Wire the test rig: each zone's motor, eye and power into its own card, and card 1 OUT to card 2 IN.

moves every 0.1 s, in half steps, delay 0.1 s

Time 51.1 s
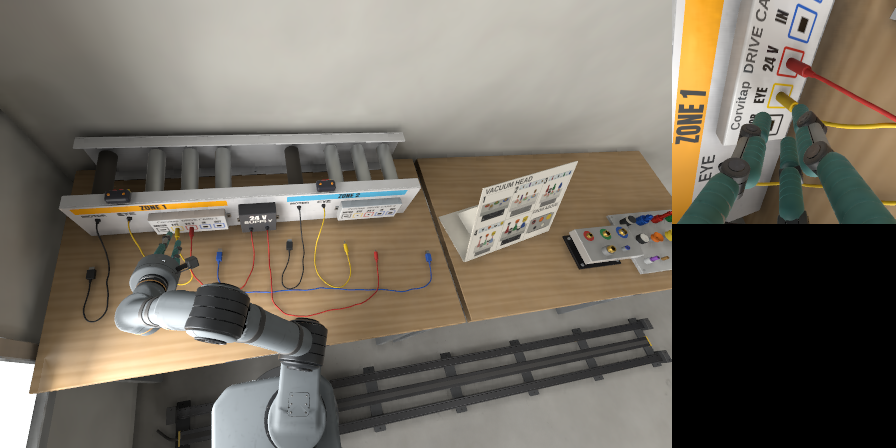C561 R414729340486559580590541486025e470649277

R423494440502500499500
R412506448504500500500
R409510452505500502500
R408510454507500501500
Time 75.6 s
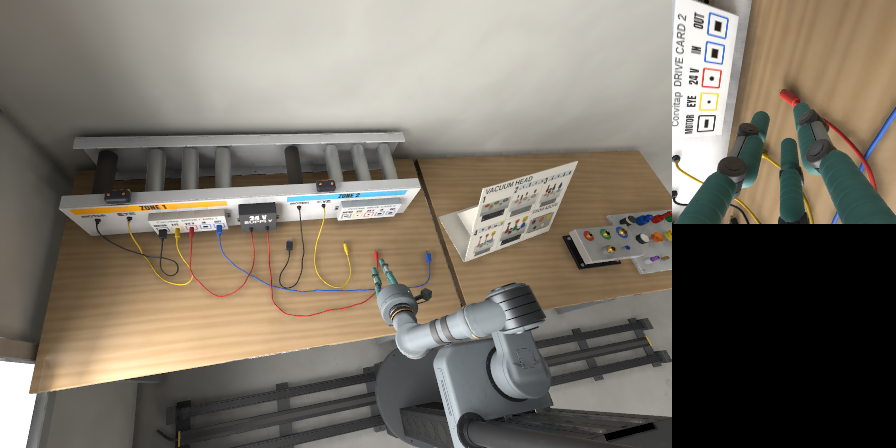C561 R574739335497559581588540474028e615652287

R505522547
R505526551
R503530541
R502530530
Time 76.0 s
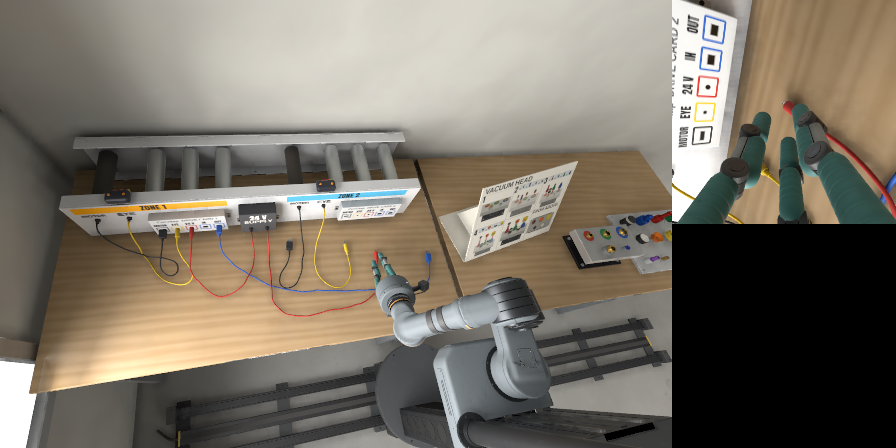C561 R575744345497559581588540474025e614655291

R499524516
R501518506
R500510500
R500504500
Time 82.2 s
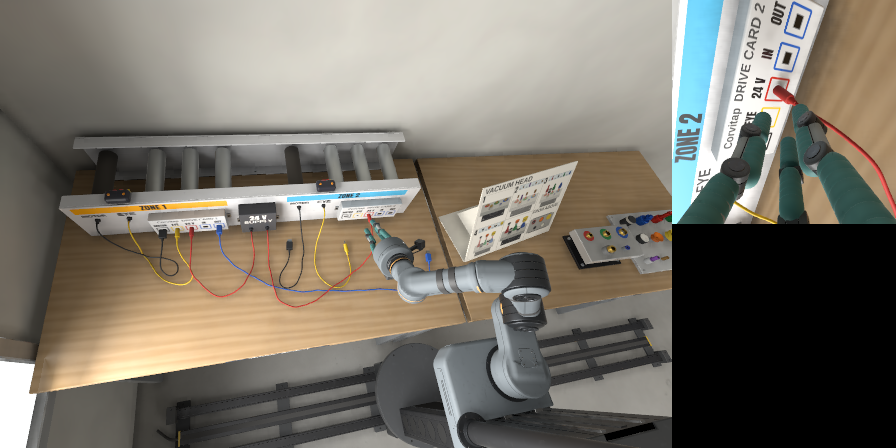C561 R564729360486559580590541486025e620650299

R438524424500498500500
R445530434500498500500
R459534444500498500500
R479532461
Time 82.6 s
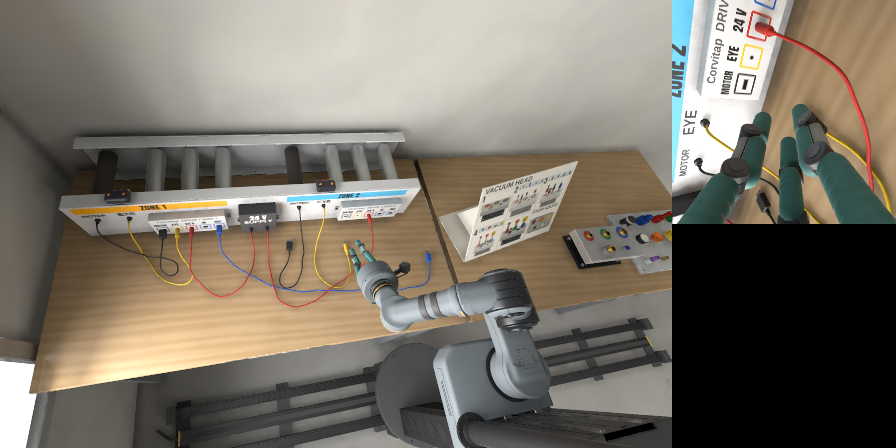C561 R552734345485559580591540488025e608655291

R494526479500498500500
R498514492
R499504498498498501500
hold
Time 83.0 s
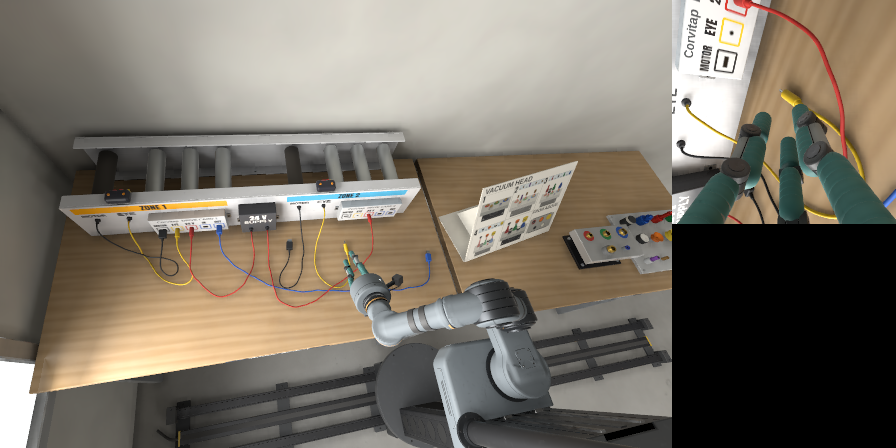C561 R550739340484558580591540489025e606657289

hold
R501508515
R498516532
R498524546
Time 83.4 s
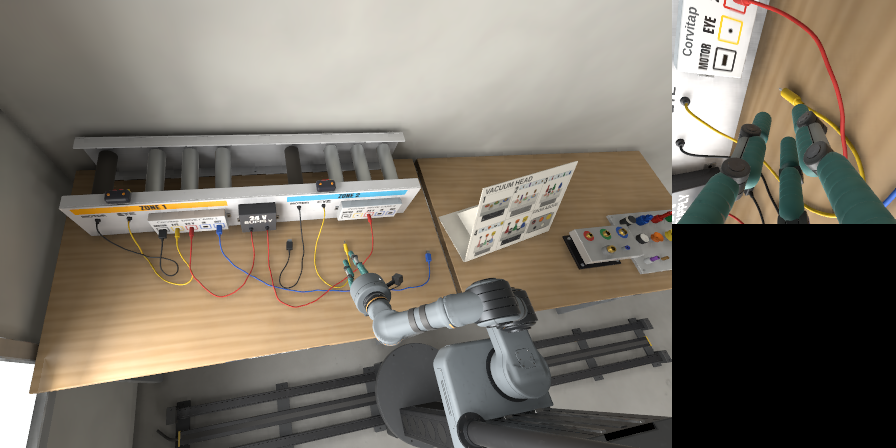C561 R550740342484559579591540489025e606658291

R498526550
R496528542
R496530529
R498526514
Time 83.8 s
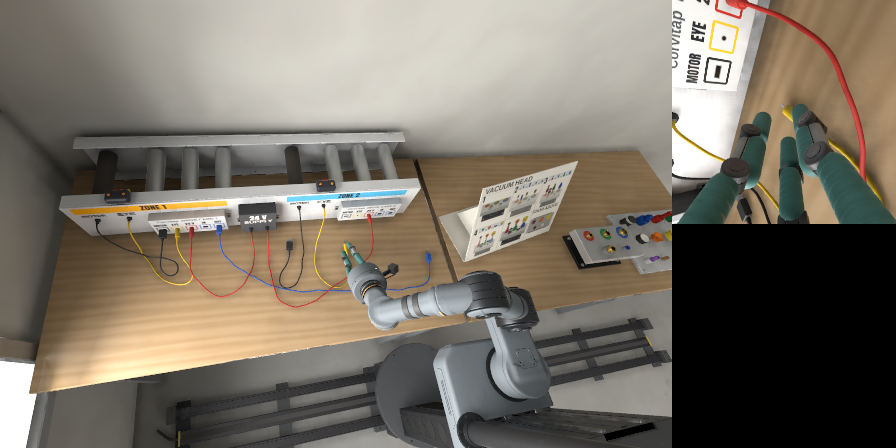C561 R549746352484559579591540489025e604662296

R498518505
R501508502
hold
hold
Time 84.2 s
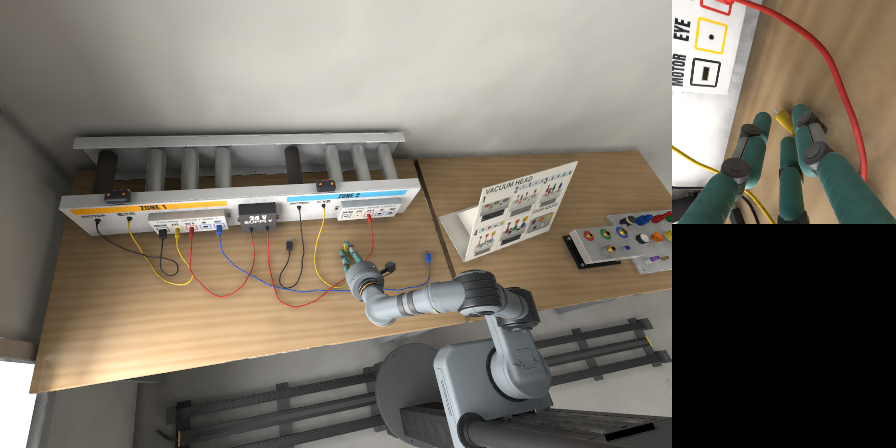C561 R549748353484559579591540489025e603663296

R498504501500500500490
R498504501500500500490
R498504501500500500477
hold
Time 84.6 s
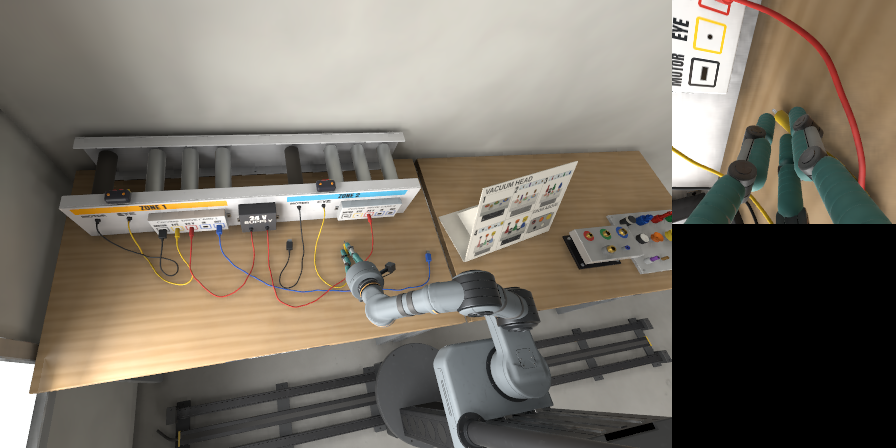C561 R549749353484559579591540489017e603663296

hold
R500500500
hold
hold
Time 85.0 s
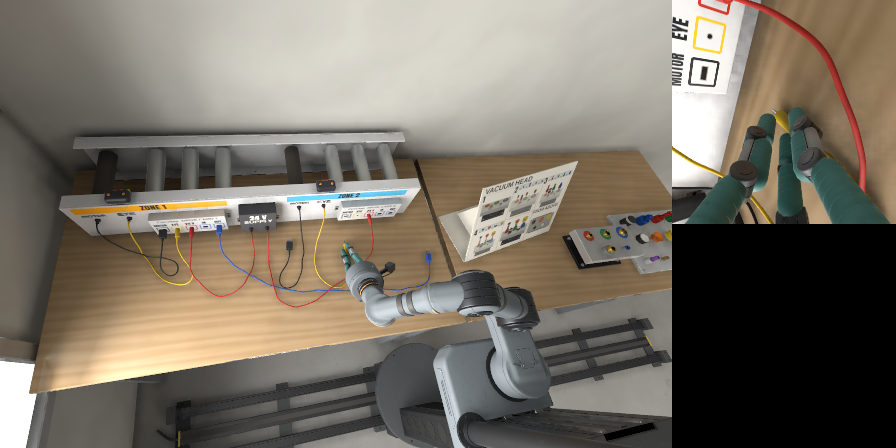C561 R549749353484559579591540489016e603663296

R500498500
R500486500
R504470503
R513454507
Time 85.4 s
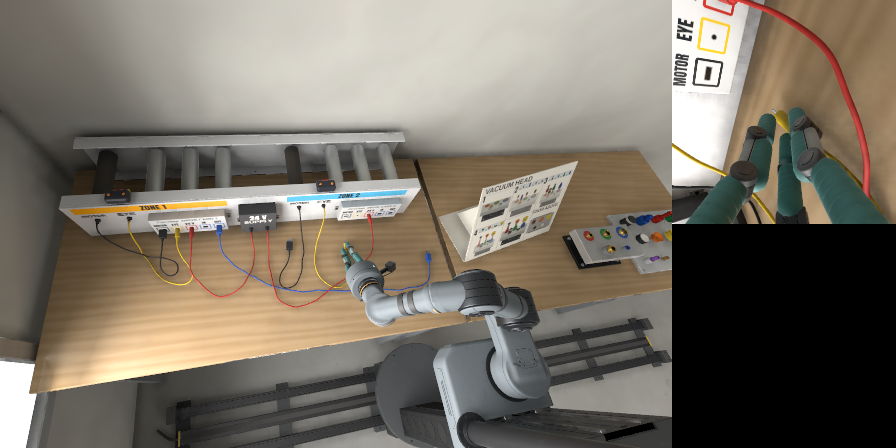C561 R549746353484559579591540489015e604661296

R523444515500502500500
R538452532500504500500
R548468548
R537482556500504500500
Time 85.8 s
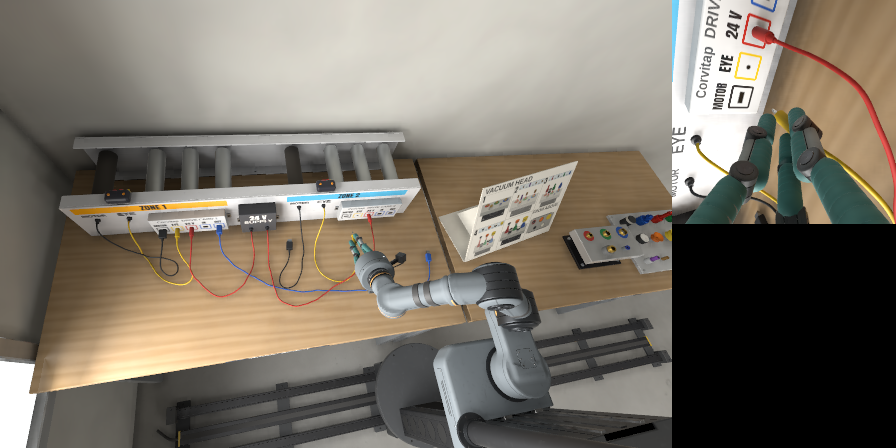C561 R557736360485559579591540488015e613654300

R518492554
R503498541502504499500
R497500526502502499500
R497500513
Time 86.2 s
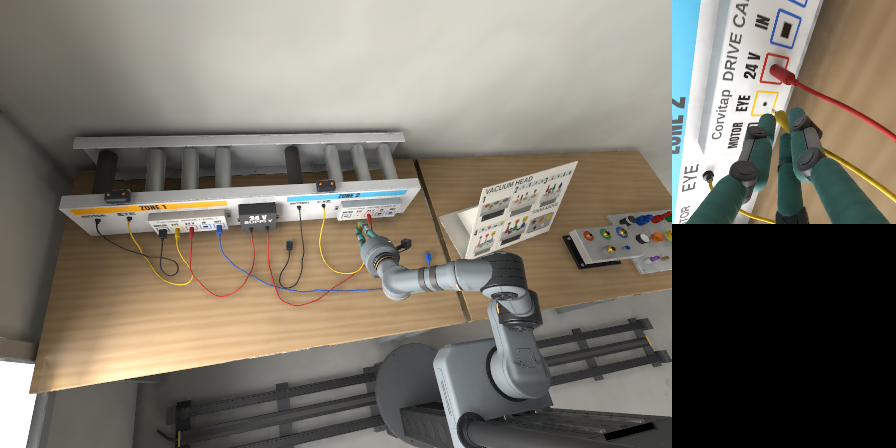C561 R559735368487559580590540485015e614654304

hold
hold
hold
R497498504
R498498510
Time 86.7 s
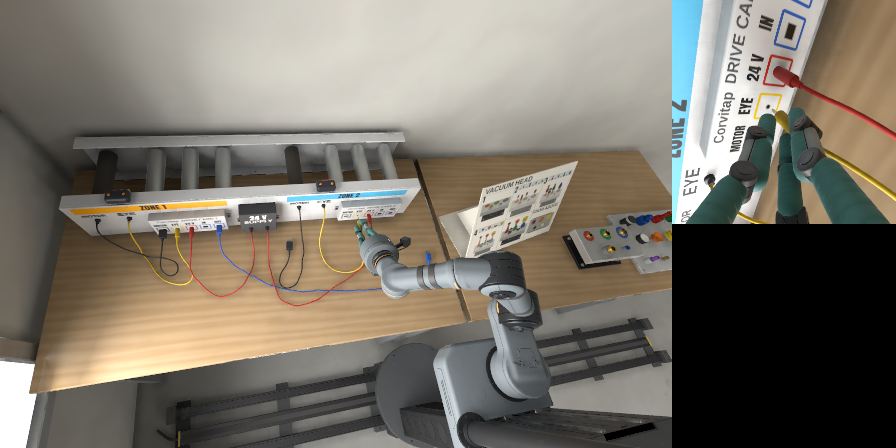C561 R559735369487559580590540485015e614655305

R497500513
R497502513
R498500514
R498500519
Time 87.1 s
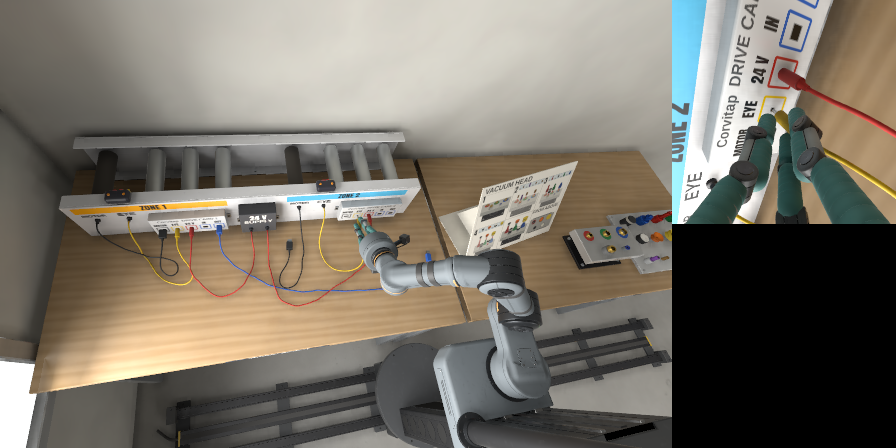C561 R558735372487559580590540485015e614655306

R500500522
R501500524
R503502528
R504502531
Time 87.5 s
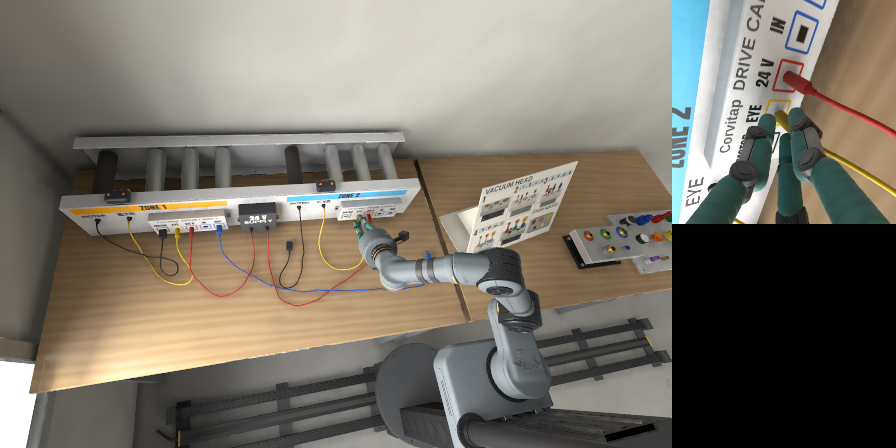C561 R558735374487560579591540485015e614655308

R504502530
hold
R503502519
R501500511
